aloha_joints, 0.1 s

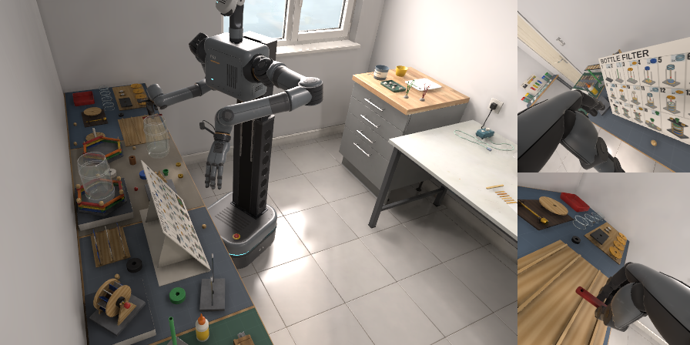R joints -36 13 9 120 -18 -97 103, 204 -506 70, 0 -1 -100, -44 -90 1, 4, tips 16 36 123, 24 57 125, 6 57 124, -13 41 60. L joints 50 91 -55 111 -121 67 -108, 544 341 271, 0 1 -100, -87 -50 0, 96, tips 17 13 122, 29 -106 123, 6 -107 125, -18 -107 121. Torso joints 770. Base. Camera 1332 1135 1143, -64 -47 -61, -63 78 6
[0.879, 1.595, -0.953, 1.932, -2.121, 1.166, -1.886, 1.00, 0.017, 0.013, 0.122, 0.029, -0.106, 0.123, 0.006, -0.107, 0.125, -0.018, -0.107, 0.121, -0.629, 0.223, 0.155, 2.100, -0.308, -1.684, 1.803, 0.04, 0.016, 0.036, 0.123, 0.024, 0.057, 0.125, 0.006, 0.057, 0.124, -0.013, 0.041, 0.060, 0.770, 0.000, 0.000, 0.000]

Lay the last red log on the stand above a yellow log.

[0.880, 1.596, -0.952, 1.933, -2.119, 1.167, -1.886, 1.00, 0.017, 0.013, 0.122, 0.029, -0.106, 0.123, 0.006, -0.107, 0.125, -0.018, -0.107, 0.121, -0.692, 0.275, 0.139, 2.175, -0.277, -1.634, 1.727, 0.00, 0.022, 0.072, 0.104, 0.022, 0.038, 0.116, 0.006, 0.041, 0.115, -0.013, 0.042, 0.057, 0.769, 0.000, 0.000, 0.000]
